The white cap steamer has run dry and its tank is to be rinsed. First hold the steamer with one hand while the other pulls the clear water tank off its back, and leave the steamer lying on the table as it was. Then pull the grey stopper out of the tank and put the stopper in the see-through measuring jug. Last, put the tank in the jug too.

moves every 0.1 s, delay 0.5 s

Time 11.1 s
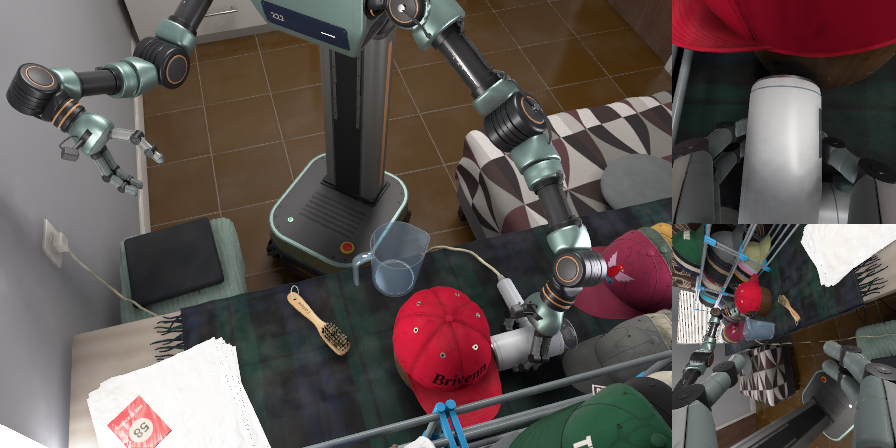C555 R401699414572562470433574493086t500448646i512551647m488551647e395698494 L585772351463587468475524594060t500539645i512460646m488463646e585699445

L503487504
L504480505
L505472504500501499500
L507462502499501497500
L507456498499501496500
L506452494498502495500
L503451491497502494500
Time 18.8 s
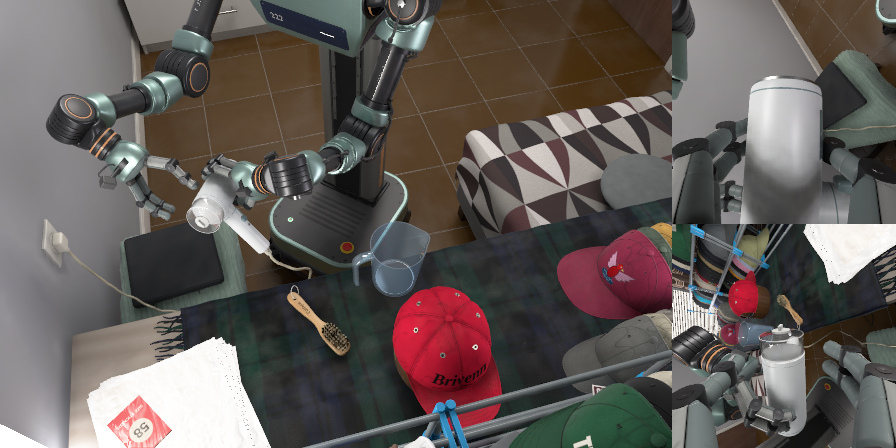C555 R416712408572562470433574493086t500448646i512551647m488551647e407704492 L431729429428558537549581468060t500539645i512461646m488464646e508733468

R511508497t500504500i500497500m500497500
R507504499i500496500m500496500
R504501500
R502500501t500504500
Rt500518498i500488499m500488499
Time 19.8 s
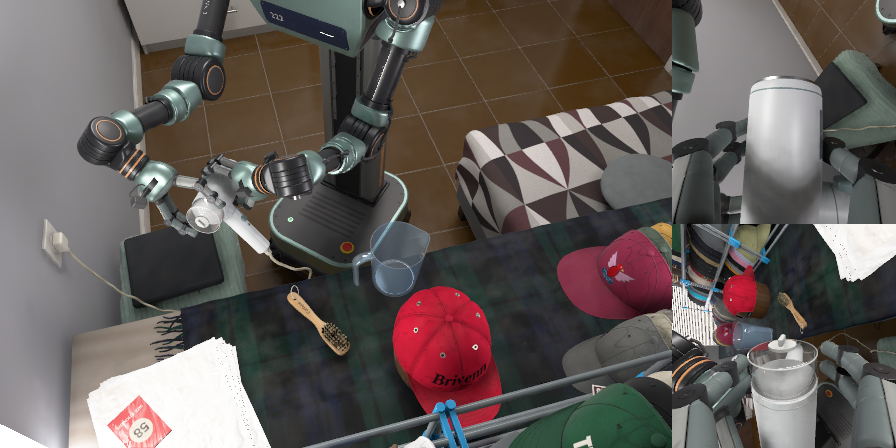C555 R427721403573562471433574490079t500452646i512548647m488548647e415707491 L431729429428558538549581469060t500539645i512461646m488464646e508733468

Rt500543483i500464490m500463490
hold
Lt500457484i500536491m500534489
hold
R500498499 L501497502
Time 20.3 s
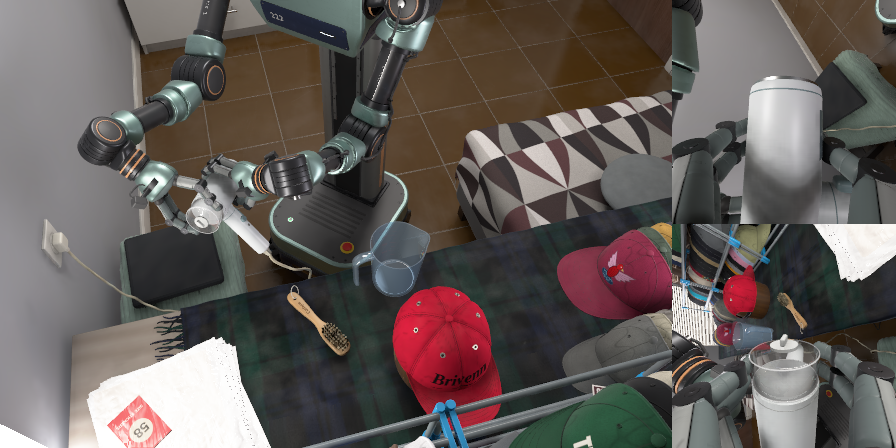C555 R427721403573562471433574490061t500462645i512539646m488540647e415707491 L431729429428558538549581468060t500539645i512461646m488464646e508733468

R499497497 L501498503
R498495492 L502499506
R498494487 L503500509
R498494487 L502500509
R498494488 L502499507
R499495492 L501498505
R500496495 L501498504
R500498499
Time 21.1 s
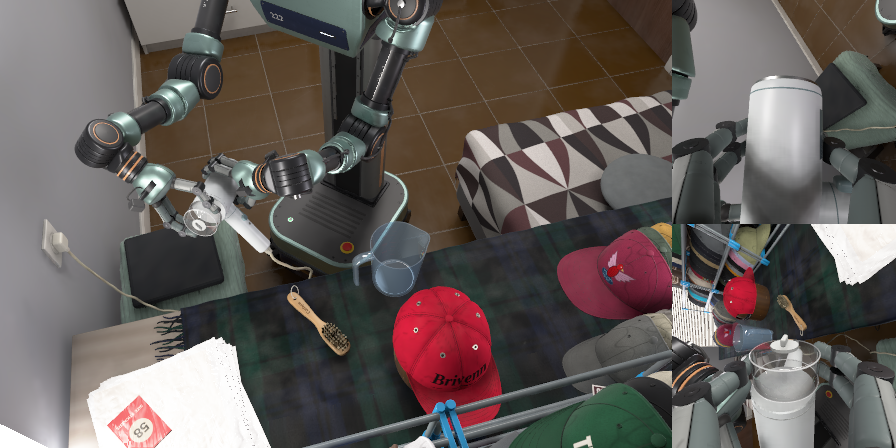C555 R427720401573562471433574490060t500462645i512539646m488539647e414705490 L431730430428558538549581468060t500539645i512461646m488464646e508733469

hold
L501498501
hold
hold
hold
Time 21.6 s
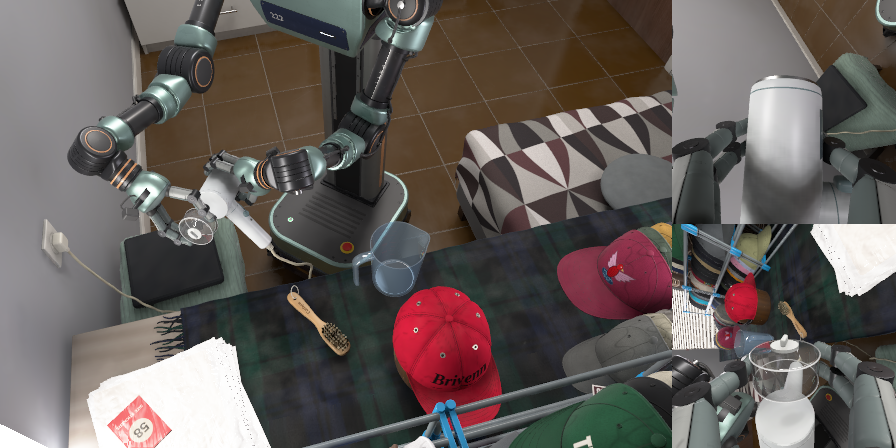C555 R426719395573562471433574490060t500462645i512539646m488539647e412696486 L431730433427558537549581468060t500539645i512461646m488464646e508734472

hold
hold
L504495501500499499500
L508492500501497499500
L513488500502494498500
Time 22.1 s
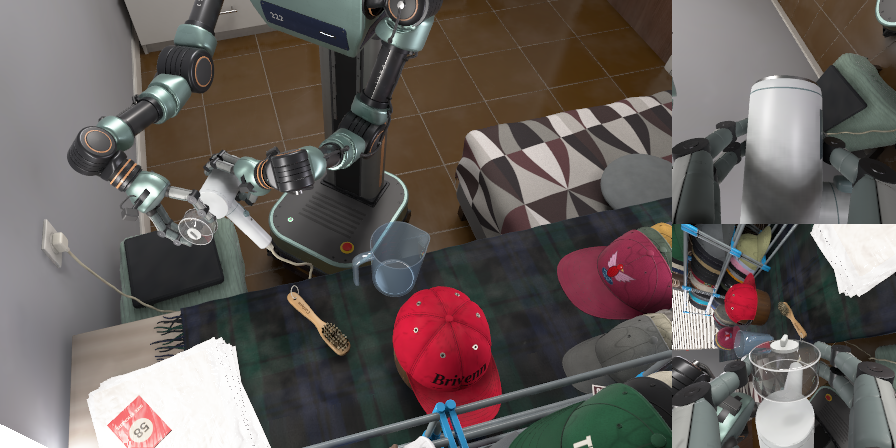C555 R426719395573562471433574490060t500462645i512539646m488539647e412696486 L431730433428558537549581468060t500539645i512461646m488464646e508735472

L519484500503491497500
L525480499505488495500
L529479499506486494500
L532480500506485493500
L532482500507485493500
L531486499507485492500
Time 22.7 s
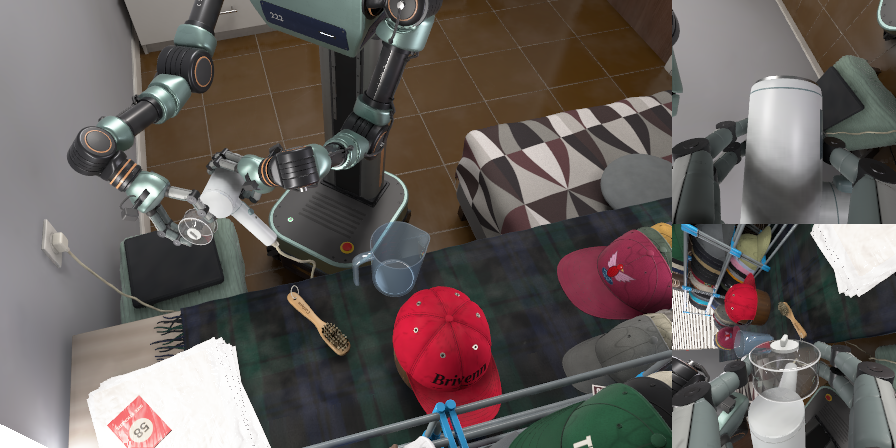C555 R426719395573562471433574490060t500462645i512539646m488539647e412696486 L434728433427558535551581473060t500539645i512461646m488464646e511735472

L530490497507486491500
L529493494507486490500
L528495490507486490500
L528497486507486490500
L528499482506486489500
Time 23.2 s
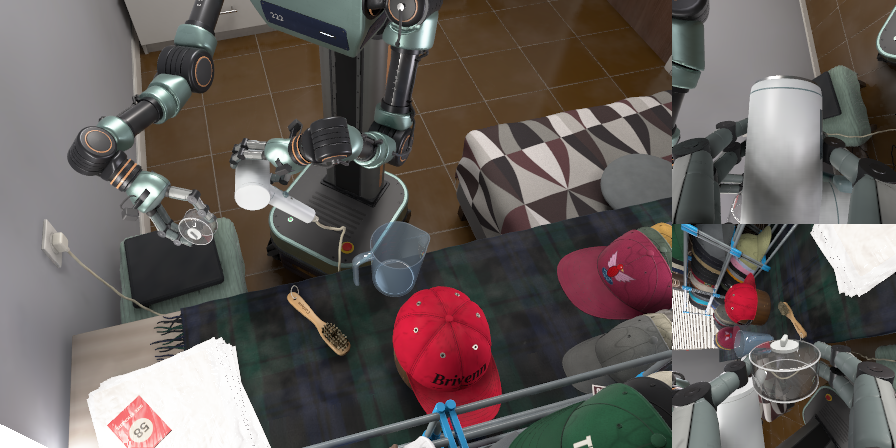C555 R426719395573562471433574490060t500462645i512539646m488539647e412696486 L450719432425562523564577498060t500539645i512461646m488464646e527737466

L528500477506485489500
L527500473506485490500
L528500468505485490500
L529500465504485491500
L531499463504484491500
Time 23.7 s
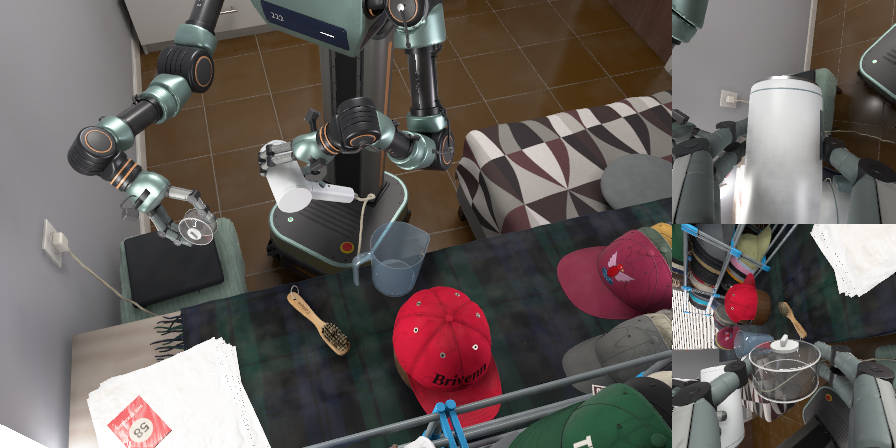C555 R426719395573562471433574490060t500462645i512539646m488539647e412696486 L466716427432572513572564528060t500539645i512461646m488464646e549731456

L532498463503484492500
R500498502 L533496462503484494500
L533495462502485495500
L535494462502485495500
L535494463501486496500
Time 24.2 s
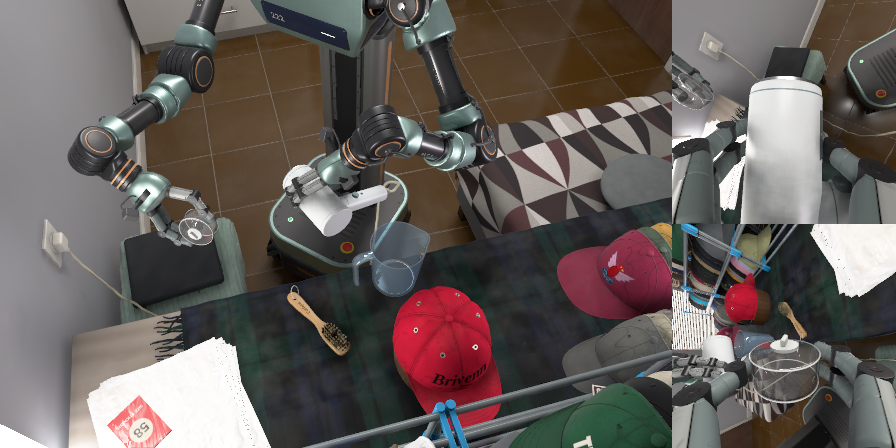C555 R426719395573562471433574490060t500462645i512539646m488539647e412696486 L484718408444583503569545557060t500539645i512461646m488464646e570714445

L536493464501486496500
L537492466501486497500
L539491467500487498500
L540491469500487498500
L541491471500487498500
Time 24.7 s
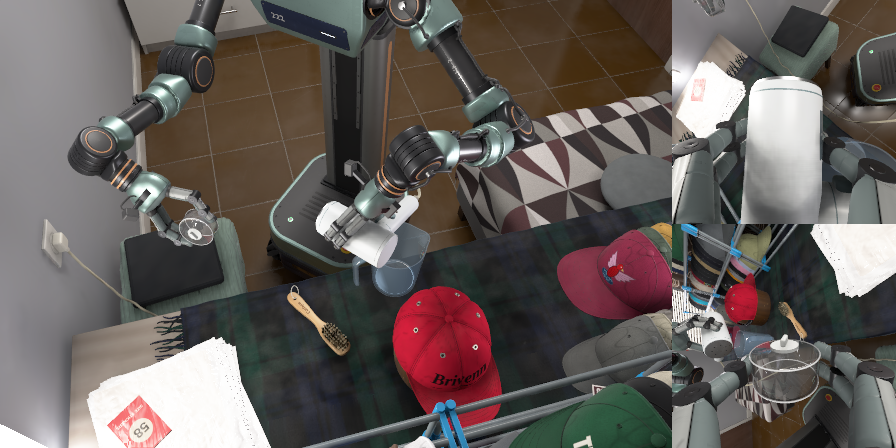C555 R426719395573562471433574490060t500462645i512539646m488539647e411696486 L501718388451587494554535576060t500539645i512461646m488464646e580702442

L542492472499487498500
L543492474499488499500
L546493475499488499500
L548494478499487500500
L547496481499488500500
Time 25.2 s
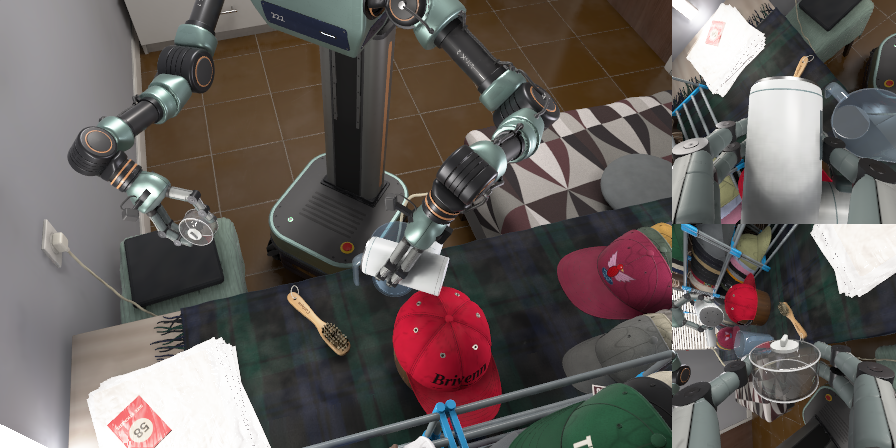C555 R426719395573562471433574490060t500462645i512539646m488539647e411696486 L525715367458589482531533589060t500539645i512461646m488464646e589688442

L547498483499489500500
L548501485499489500500
L549507488499488500500
L546512492500489500500
L543519496500491500500
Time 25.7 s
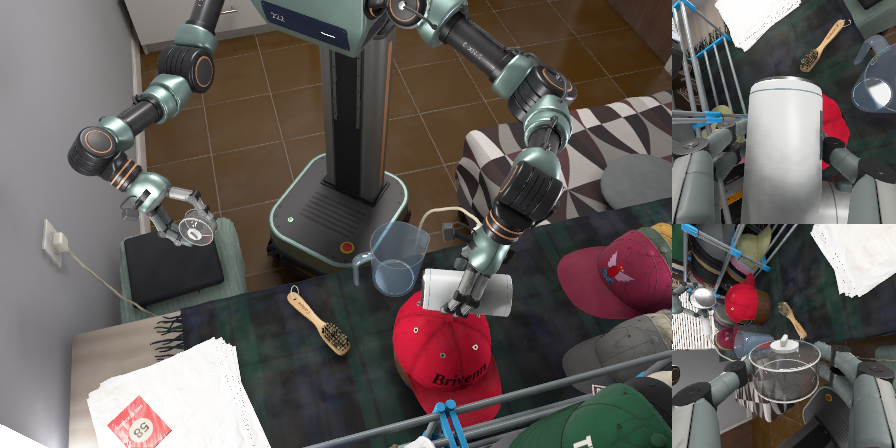C555 R426719395573562471433574490060t500462645i512539646m488539647e411696486 L547713353462588472511534593060t500539645i512461646m488464646e593680443

L538527500501492501500
L532534505502493501500
L523539510503494501500
L515543514504496501500
L507544517504498501500
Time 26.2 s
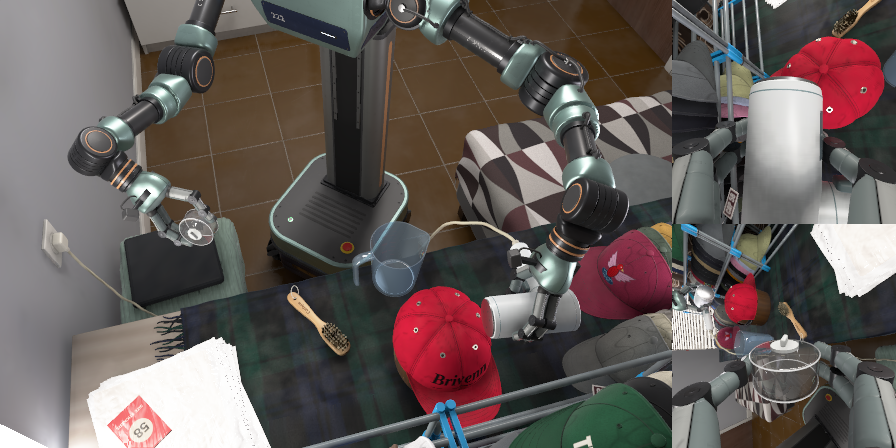C555 R426719395573562471433574490060t500462645i512539646m488539647e411696486 L574717343467587463491536593060t500539645i512461646m488464646e596675445

L501543519504499502500
L497543519504499502500
L494538515504499501500
L492533511503500501500
L492527505
